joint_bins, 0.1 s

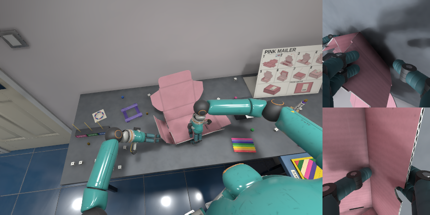R joints 73 28 -66 84 81 -84 -112, 428 1 20, -16 15 -97, -99 2 17, 17, tips 0 -15 143, 12 18 146, -12 18 146. L joints 47 60 -38 87 109 -68 -110, 490 206 82, 4 -69 -73, 66 56 -50, 50, tips 0 34 145, 12 -33 147, -12 -33 146. Torso joints 479. Base. Camera 147 251 848, 54 -16 -83, -36 -93 -5

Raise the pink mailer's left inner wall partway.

128 128 128 128 128 128 128 86 128 128 128 128 128 128 128 128 128 128 129 127 132 127 132 146 92 128 125 127 128 130 128 128 130 128 128 128 128 128
